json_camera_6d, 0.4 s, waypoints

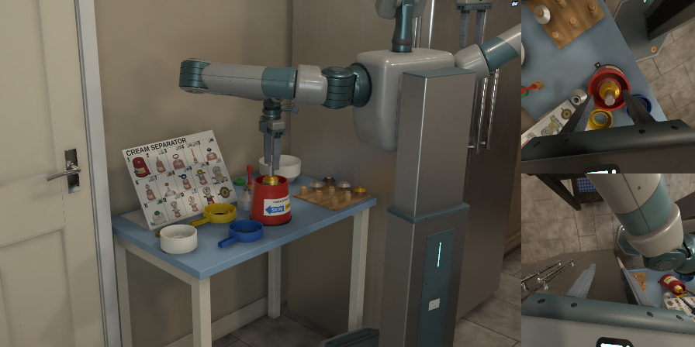R 743 -461 2226, 0 95 31, -86 16 -48, 60. L 40 -36 2265, 0 95 31, 35 29 -89, 70. Base. Camera 883, 0 -95 -32
{"right": {"position": [0.743, -0.461, 2.226], "rotation": [0.506, 0.270, -0.819, -0.863, 0.157, -0.481], "gripper": 0.060}, "left": {"position": [0.040, -0.036, 2.265], "rotation": [0.937, -0.109, 0.332, 0.349, 0.288, -0.892], "gripper": 0.070}, "base": [0.000, 0.000, 0.000]}

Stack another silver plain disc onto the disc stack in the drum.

{"right": {"position": [0.743, -0.461, 2.227], "rotation": [0.506, 0.271, -0.819, -0.863, 0.156, -0.481], "gripper": 0.060}, "left": {"position": [0.089, -0.095, 2.319], "rotation": [0.937, -0.106, 0.332, 0.348, 0.285, -0.893], "gripper": 0.070}, "base": [0.000, 0.000, 0.000]}
